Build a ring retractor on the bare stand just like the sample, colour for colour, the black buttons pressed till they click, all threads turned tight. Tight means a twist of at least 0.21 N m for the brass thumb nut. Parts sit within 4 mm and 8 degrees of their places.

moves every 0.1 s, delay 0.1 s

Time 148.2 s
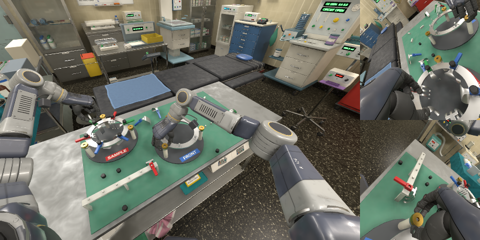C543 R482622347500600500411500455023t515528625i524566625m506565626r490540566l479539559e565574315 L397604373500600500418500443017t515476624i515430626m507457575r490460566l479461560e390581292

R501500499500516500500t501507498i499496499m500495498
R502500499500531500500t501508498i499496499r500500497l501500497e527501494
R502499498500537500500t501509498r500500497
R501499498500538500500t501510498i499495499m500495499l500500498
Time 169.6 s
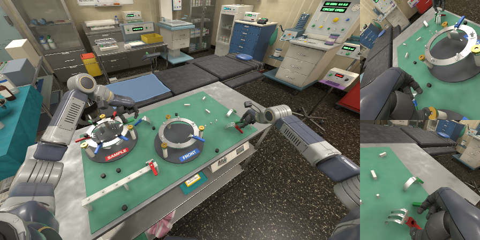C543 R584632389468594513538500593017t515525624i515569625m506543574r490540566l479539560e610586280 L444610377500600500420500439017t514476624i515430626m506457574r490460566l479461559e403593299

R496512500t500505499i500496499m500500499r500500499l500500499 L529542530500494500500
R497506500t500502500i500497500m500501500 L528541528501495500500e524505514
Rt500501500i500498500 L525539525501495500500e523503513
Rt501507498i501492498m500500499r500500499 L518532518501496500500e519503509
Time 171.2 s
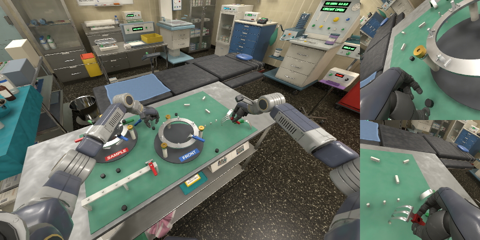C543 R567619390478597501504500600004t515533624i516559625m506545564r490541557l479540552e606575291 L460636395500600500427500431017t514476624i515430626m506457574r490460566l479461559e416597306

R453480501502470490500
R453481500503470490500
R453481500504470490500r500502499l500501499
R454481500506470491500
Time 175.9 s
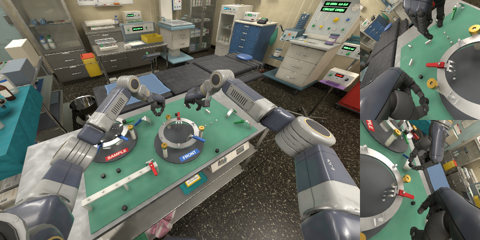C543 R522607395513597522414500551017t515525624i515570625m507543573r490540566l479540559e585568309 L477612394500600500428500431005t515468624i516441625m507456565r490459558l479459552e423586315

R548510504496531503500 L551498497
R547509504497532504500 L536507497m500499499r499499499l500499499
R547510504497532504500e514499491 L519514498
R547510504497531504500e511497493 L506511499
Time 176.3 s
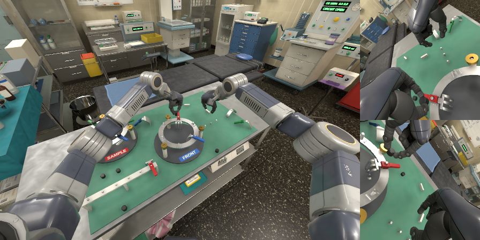C543 R543612397515598510448499585017t515525624i515570625m507543574r490540566l479539560e593568304 L496613393499600500428500431005t515468624i516441625m507456563r490458556l478458551e431585317

R547509504498531504500e509499494
R548510504499531505500e507503495
R549510504500532505500e505503496
R548510504500532505500e502501498
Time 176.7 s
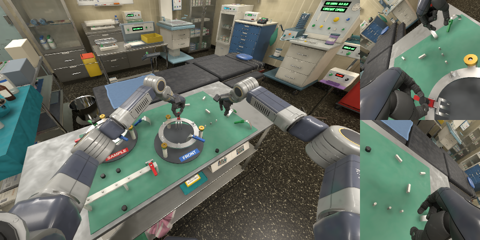C543 R564617399510599501492500600017t515525624i515570625m507543574r490540566l479539560e597568301 L497615393500600500428500431005t515468624i516441625m507455563r490458556l478458551e432585317

R548511503500531505500e500502500
R546511503501530504500e498504500
R542512503502528504500e495505504 L500499499
R532512502502521503500e494504505
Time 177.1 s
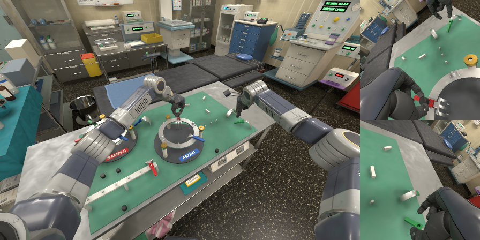C543 R585622400503600499538500593017t515525624i515570625m507543574r490540566l479539560e597569300 L497615393500600500428500431005t515468624i516441625m507455563r490458556l478458551e432585317

R521512500501514501500
R510506499501507500500 L499499498
R502501499
R499499499500500500500
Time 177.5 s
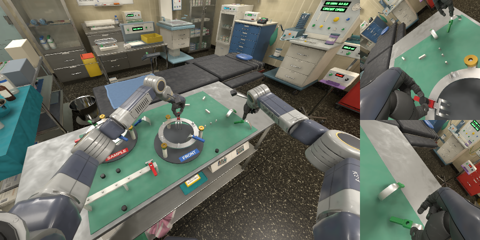C543 R593626401500600500554500584017t515525624i515570625m507543574r490540566l479539560e597570300 L497615393500600500428500431005t515468624i516441625m507455563r490458556l478458551e432585317

hold
hold
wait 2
L499499499
R498498498
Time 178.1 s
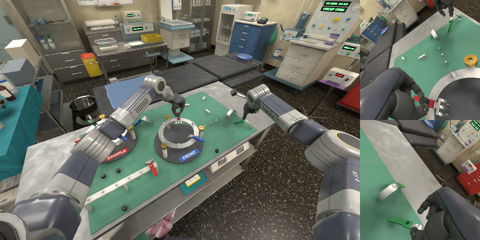C543 R593626401500600500554500584017t515525624i515570625m507543574r490540566l479539560e596570301 L497615393500600500428500431005t515468624i516441625m507455563r490458556l478458551e432585317

hold
R499499499
hold
hold
L499502499
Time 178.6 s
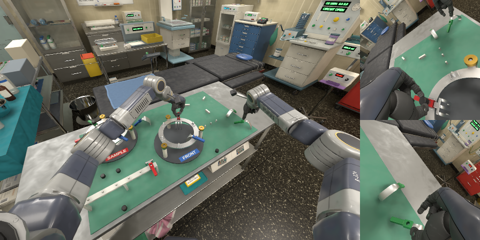C543 R593626401500600500554500584017t515525624i515570625m507543574r490540566l479539560e596570301 L497615393500600500428500431005t515468624i516441625m507455563r490458556l478458551e432585317

L499506499500500499500t501490498i501510497r500499500
L499508498t500497499i500503499
L499506498t500501500i500499500r500501500
L499503499t500502500i500498500r500501500
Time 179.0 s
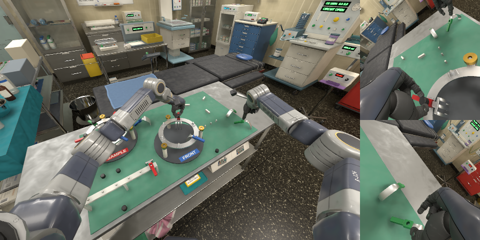C543 R593626401500600500554500584017t515525624i515570625m507543574r490540566l479539560e596570301 L497618393501600500428501431007t515469624i516440625m507455563r490458556l478458551e432587317

L499502499t500503500i500497500
Lt500504500i500496500
Lt500505500i499493500m500501505r500500503l500502504
Lm500501504r500501503l500501503
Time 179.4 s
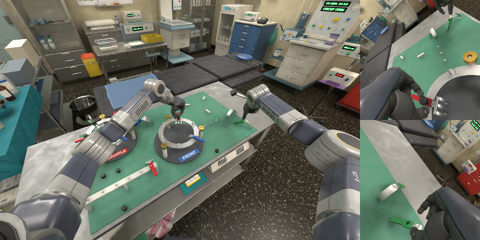C543 R593626401500600500554500584017t515525624i515570625m507543574r490540566l479539560e596570301 L497618393501600500428501431013t515474624i515435625m507456564r490458557l478459552e432587316

L500497498m500501507r500501507l501502505
L501488499l501501503
L502481502m499499504r500500504
L506484507m500500502r500500502l500500502
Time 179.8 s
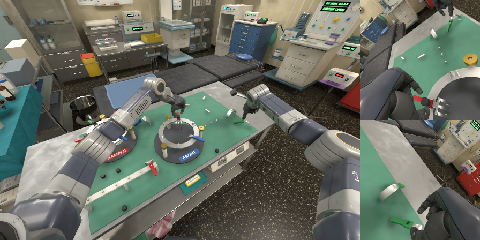C543 R593626401500600500554500584017t515525624i515570625m507543574r490540566l479539560e596570301 L498614394501600500428501431017t515476624i515431625m506457571r490460564l478461556e432585318

L509493512m500500502r500500502
L508502510500500501500m500500502l500500502
L504508505m500500502r500500501
L501510501l501500501
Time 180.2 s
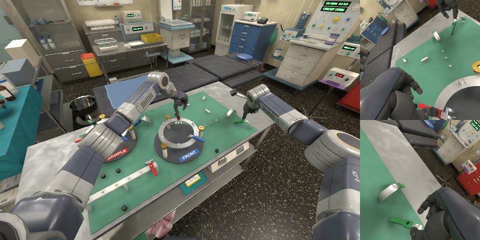C543 R593626401500600500554500584017t515525624i515570625m507543574r490540566l479539560e596570301 L501614398500600500428500431017t515476624i515431625m506457573r490460566l478461559e438582319

L499511499l501500501
L498513498
L498517498
L499522499t501501501
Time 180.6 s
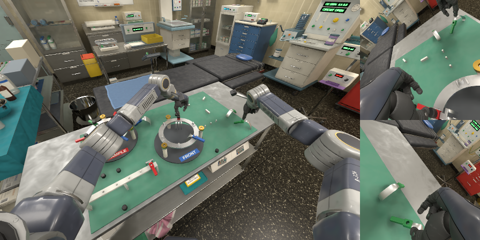C543 R593626402500600500554500584017t515525624i515570625m507543574r490540566l479539560e596570302 L501616399500600501428501431016t514475623i515431625m507457574r490460566l479461559e439583321

L498525500
Lt502501502
L497526500499500500500t503501502
hold
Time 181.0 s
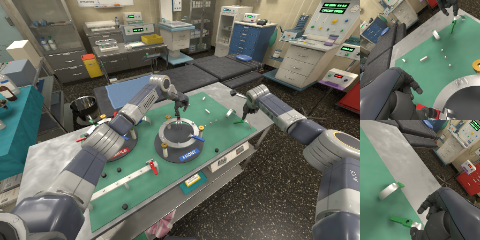C543 R593626402500600500554500584017t515525624i515570625m507543574r490540566l479539560e596571304 L501616400500600501428500431017t514475624i515431625m507457574r490460566l479461559e440582322

L497526499t503501502
R500502502 L497523499
R500507502 L497510499t503501502e494504498
R499513503 L497495498
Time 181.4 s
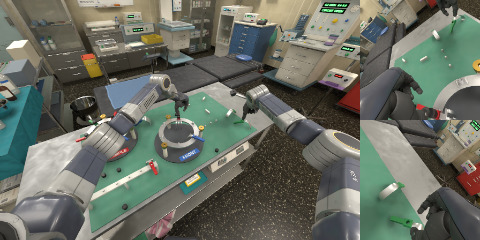C543 R593627402500600500554500584017t515525624i515570625m507543574r490540566l479539560e595571303 L501616400499600499428499431016t514475625i515431625m507457574r490460566l479461559e440581322

R499516502 L495484496t503502501
R499516499t500503500i500497500 L489477489t501501500
R500513496t501510500i501489500 L475485473t499500499
R499511496 L462498460
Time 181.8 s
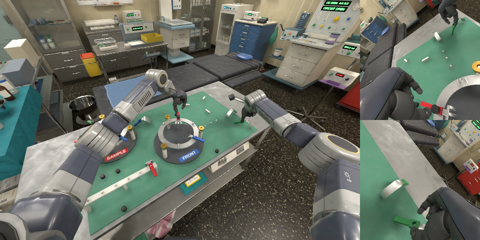C543 R592635402500600500554500584011t515528624i515566625m507543574r490540566l479539560e594575301 L496609393500600500428500431017t517476625i515431625m507457574r490460566l479461559e431583318

R499506498t500501500i500499500 L454508455e453529473
Rt500505499i500495498m500500499r500500499l500501499 L453513455e456529467
Rt501510497i502490497m500500497r500500497l501500497 L454515455t499500500e462529463
Rt501513496i502487496l501501497 L454514455
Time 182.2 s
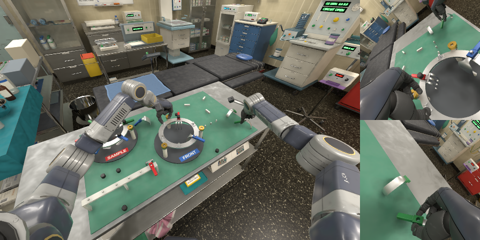C543 R593637402500600500554500584004t515533624i516560625m507544573r490540565l479539559e594576301 L476614375500600501428501430017t516476625i515431625m507457574r490460566l479461559e412596304

Rm500500497r500500497 L454514454
Rt501512496m500500497r500500497l501500498 L454515454
Rm500500497l500500498 L454515454
R499498499m500500497r500500497l500500498 L454515454e487522448
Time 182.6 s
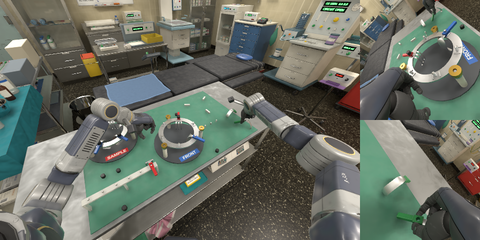C543 R593637402500600500554500584003t515534623i516560625m507544569r490540561l479540555e594576302 L456620355500600501428501430017t515476625i515431625m507457574r490460566l479461559e402609282

R497487498 L454516455e493520447
R492474497501500501500m500500497r500501497l500501498 L454517455e501520447
R478465492502500504500 L457520457e510520449
R462463487504499507500m500500497l500501498 L461524461e516518455
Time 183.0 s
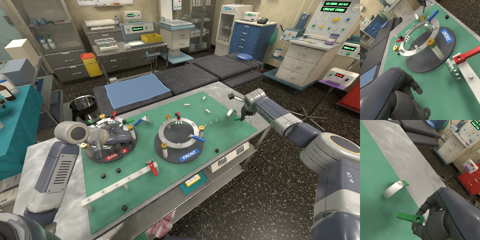C543 R588627401498600501554500584003t515534623i516560625m507544565r490540558l478541553e597572301 L437627337500600501428501430017t515476625i515431625m507457574r490460566l479461559e402619258

R451467485505499508500e509491494 L473525473e518514468
R444474483506499510500m500501498r500501499l500501498e505496497 L485522485
R441479483506499511500e502500498 L493514493
R441481482506499511500e499500501
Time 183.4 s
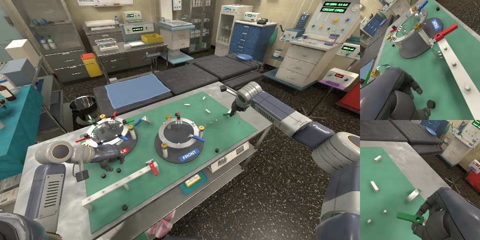C543 R564615395484598510552500585003t515534623i516560625m507545563r490541557l478542551e600570299 L429636329500600501428501431017t515476625i515431625m507457574r490460566l479461559e409624247

R440481481506499510500r499501499 L500501499
R440481481506499510500
R440481482506499511500e489503508
R441482482506499511500e486502510
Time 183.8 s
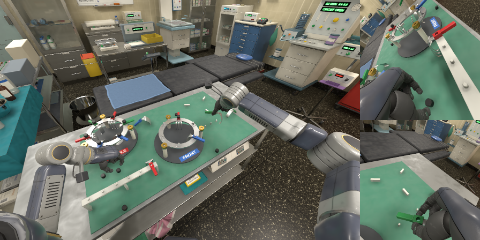C543 R537607388469593519552499586003t515534623i516560625m507545563r490542556l478542551e597571301 L429636329500600500428500431017t515476625i515431625m507457574r490460566l479461559e409624247

R440482482506499511500e482504512
R440482482506499511500e479505513
R441483482506499511500e475505514
R441485483506498511500e472504514
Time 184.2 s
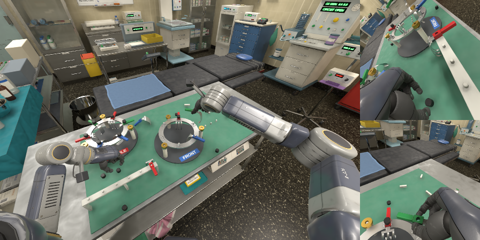C543 R510599381454584527551500586003t515534623i516560625m507545563r490542556l478542551e588573306 L429636329500600500428500431017t515476625i515431625m507457574r490460566l479461559e409624248

R442496485505499510500e469509513
R446510489504499508500e467513511
R457529500503499505500e469518507
R468542510e472519504
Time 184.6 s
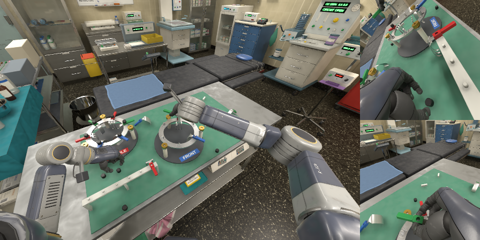C543 R487603378444577531549500587003t515534623i516560625m507545563r490542556l478542551e575578311 L429636329500600500428500431017t515476625i515431625m507457574r490460566l479461559e410624248

R478539511
R486526508
R494512504
R499503500
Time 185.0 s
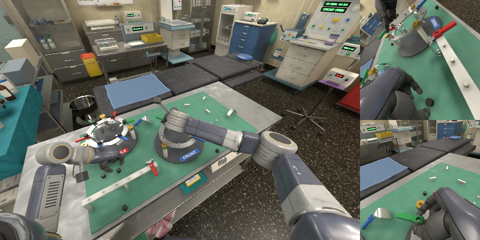C543 R479615381444576532549500587003t515534623i516560625m507545563r490542556l478542551e567583312 L429636329500600500428500431017t515476625i515431625m507457574r490460566l479461559e409624247

hold
hold
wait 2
R502499500
R503499500 L501500499
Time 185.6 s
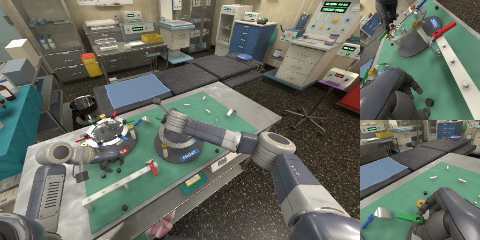C543 R479615381444577532549500587003t515534623i516560625m507545563r490542556l478542551e567583312 L429636329500600500428500431017t515476625i515431625m507457574r490460566l479461559e409624247

hold
hold
L501499499
hold
R500500499500501499500 L501502499
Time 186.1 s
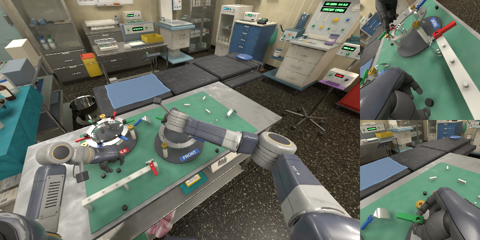C543 R480615382444577532549500587003t515534623i516560625m507545563r490542556l478542551e568583312 L429636329500600500428500431017t515476625i515431625m507457574r490460566l479461559e409624248

R499501499499503498500 L501508499
R498501499499504497500 L501513499t500491500i501507500
R498501498499505497500 L501514499t500497499i500502499
R499502498499504497500 L501510499t501492498i501507498m500500499r500500499l500500499
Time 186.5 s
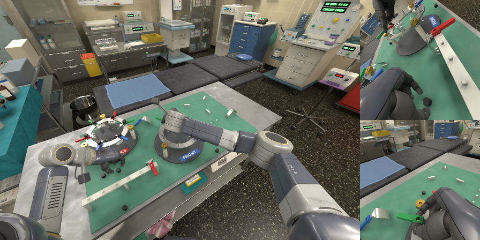C543 R479616382448579533553499585003t515534623i516560625m507545563r490542556l478542551e563582313 L429640329500600500428500431011t515472625i515434625m507457574r490460566l479461559e413626246

R500506499 L501505499t500495500i500504500m500500501r500500501l500500501
R501510499t500506498i501493498 Lt500498500i500501501l500500501
R501513499t500501500i500499500e499503499 Lt500503501i500497501
R501511499t500499500i500501500 Lt500497499i500503499m500499499r500500499l500500499
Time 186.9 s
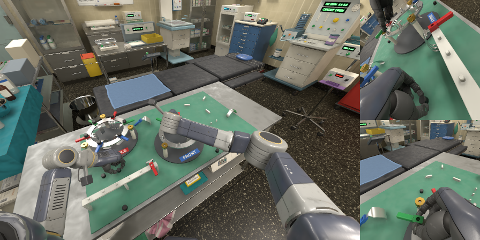C543 R479620382451580534555499583004t515533624i516560625m507545563r490542556l478542551e562583313 L429643329500600500428500431006t515468624i515437625m507457574r490460567l479461560e414626246

R500505499t500498500i500503500 Lt501489497i502511497m500500497r500500497l501500497
Rt500497500i500504500 Lt501485496i502514496m500500497
Rt500494500i500506500m500500502r500499502l500499501 Lm500500497r500500497l501500497
R501500499t500492500m500499505r500499504l500499504 L502493500m500500497r500500497
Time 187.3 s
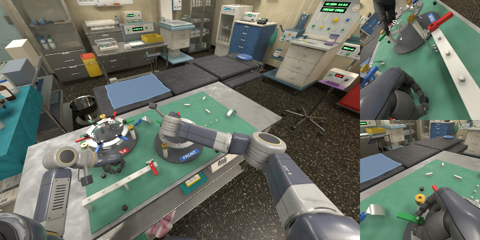C543 R479622382450580534555499584008t516531623i516564625m507545563r490542556l478542551e562584313 L429643329500600500428500431003t515466624i516439625m507457572r490460564l479461557e414626246

Rt499491501m500500506l501498506 L504481502m500500497r500500497l501500498
R503495498500499500500t498493501i499502500m499500506r500499506l500500504 L510470509m500500497r500500497l500500498
R506485497499498499500t498494501m499500506l500500503 L522463522m500500497r500500497l500500498
R518479494498495496500t499499500m500500502r500500505 L533463534
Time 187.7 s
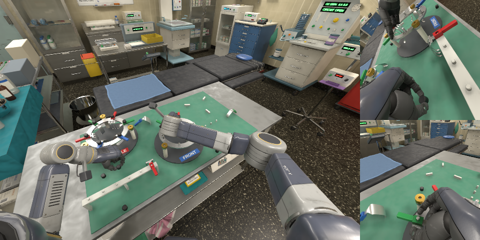C543 R480620381451581532554499584020t515522624i515569625m506544571r490540563l478540557e563583313 L434631334500600500428500431003t515466624i516439625m507456567r490460560l479461554e406621255

R537481488496488492500t500502500m500500502r500500502l501500502e539485496 L540469542500500500500m500500497r500499497l500499498e478471558
R552486482494483488500t500503500m500500502r500500502e552483490 L544475545e489470561
R558491479494480486500e555483484 L546477546e500471560
R559494477494479485500l500499501e553483479 L545479546m500499498r500499499l500499499
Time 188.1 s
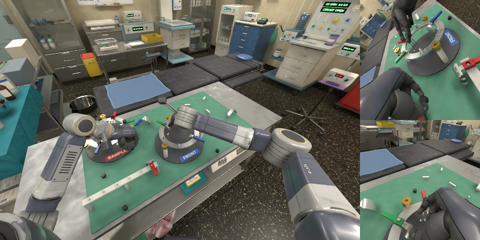C543 R499614374459590516534499594018t515524624i515569625m506544573r490540566l479540558e583576308 L452620353500600499428499431003t515466624i516439625m507456565r490459557l479460552e400608280

R558495477495479485500m500500501e549484475 L544480547
R558496477497480484500e545483472 L543482547
R558498477498480484500e542482469 L542486546r499499499l500499499
R556504477499480484500e538488466 L536495539
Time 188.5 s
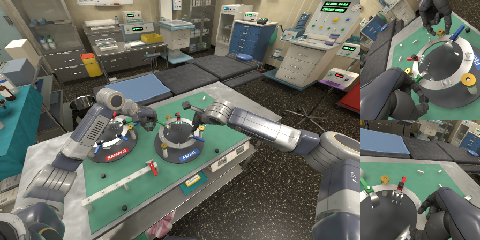C543 R522613365476597503507499600018t515524624i515569625m506544574r490540566l478539559e603569295 L469613371500600499428499431004t515466624i516439625m507455563r490458557l478459551e410595303

R553516478500481485500e532496465 L524507527
R545529481501483487500e525504467 L512512515
R531542486501488491500e515514475 L503509505
R518545491501493494500e506519485
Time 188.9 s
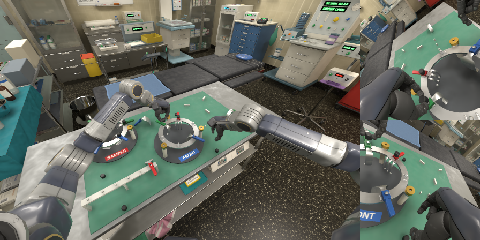C543 R544622356496600500481500598018t515524624i515569625m506544574r490540566l478539559e614570281 L479614382500600499428499431004t515466624i516439625m507455563r490458556l478458551e415592308

R508537496
R502523499500499499500
R500510499
hold
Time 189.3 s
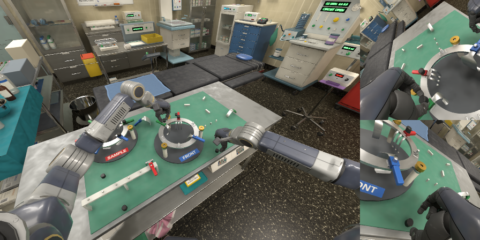C543 R547636355500600500476500597018t515524624i515569625m506544574r490540566l478539559e615576279 L478615382500600500428500431004t515466624i516439625m507455563r490458556l478458551e416593308

hold
L499499499
hold
hold
R498499500 L499499499
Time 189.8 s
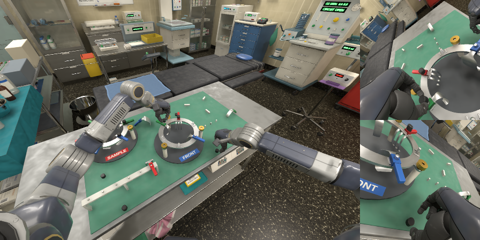C543 R547636355500600500476500597018t515524624i515569625m506544574r490540566l478539559e614576279 L478615382500600500428500431004t515466624i516439625m507455563r490458556l478458551e416593308

hold
hold
L499499499
hold
R500500499
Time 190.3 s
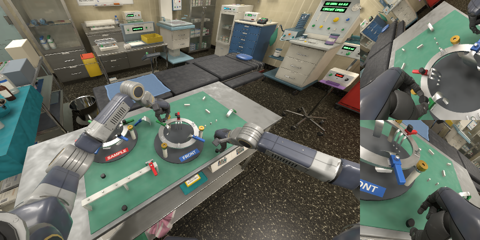C543 R547636355500600500476500597018t515524624i515569625m506544574r490540566l478539559e614576279 L478615382500600500428500431004t515466624i516439625m507455563r490458556l478458551e415593308

R500506499 L499502498
R500512499t500504500i500498500 L498506498t502490497i501510497r500499500
R499515499t500511500i501489500 L498508498500500499500t501496499i501504499
R500514499t500502500i500498500l501500500 L499507498t500501500i500499500r500501500
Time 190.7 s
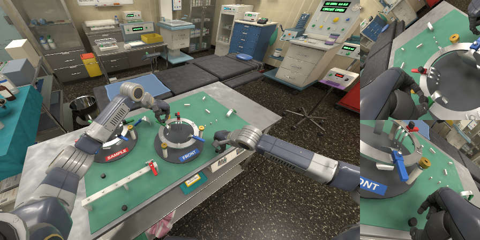C543 R547641355500600500476500597012t515528625i515566625m506544574r490540566l478539559e614579279 L478617382500600500428500431004t516466624i516438625m507455563r490457556l478458551e415594307

R500509498t501507498i501493498m500500498r500500498l501500499 L500504499t499502500i500498500r500501500
Rt500505500i500496500m499500500r501500500l501500500 L500501499t500503500i500497500
Rt500503500i500498501m500500501r500500501 Lt500504500i500496500
Rt500500499i500501500m500500501r500500501 Lt500506500i500495500m500501505r500501502l500501501
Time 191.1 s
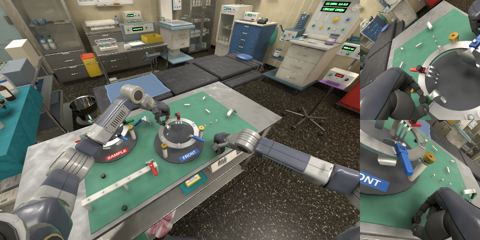C543 R547643355500600500476500597006t515532625i515562626m506544574r490540566l479539559e613580279 L478618382501600500428500431010t515470624i516435625m507455563r490458556l478458551e415595307

Rt501506498i501495498m500500498r500500498l500500499 Lt500505500m500501506r500501506l501502505
Rt501511496i501490496m500500497r500500497l500500497 L499498499t500504500m499500506r500501505l501502504
Ri501489496m500500497r500500497 L500490500i499499500m499500506l501501506
R499498499t501512496i502488496m500500497r500500497l501500498 L502481501m500500505r500500502
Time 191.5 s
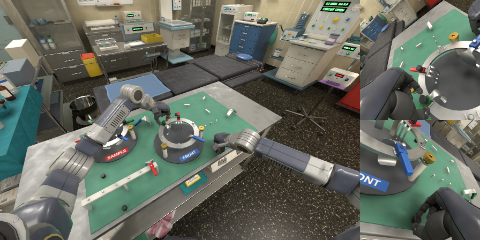C543 R547643355500600500476500597004t515533623i516561624m506544572r490540564l479539557e613580278 L478617382501600500428500431016t515475624i516431625m506456570r490459561l479460556e415594307

R499488499t501511497m500500497r500500497l501501498e501492503 L507483507m500500502r500500502l500501504
R499475499m500500497r500500497l500501498e503483504 L512492513500500501500m500500502r500500502l500500502
R496460500m500500497r500500497l500500498e503475507 L510501512r500500502l500500501
R490448501t501512497m500500497r500500497l500500498e500470512 L505507506r500500502
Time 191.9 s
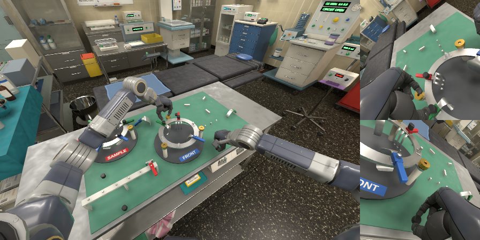C543 R546633355500600500476500597004t515533624i516560624m506544568r490540560l479540554e614574280 L481613387500600499428499431017t515475624i515430625m506457574r490459564l478461559e419590312

R476447503e491472522 L501510501r500500502
R462453505m500500497r500501498l500501498e480477532 L499509499
R451469507e471484538 L498509499
R446486508e464493539 L499513499
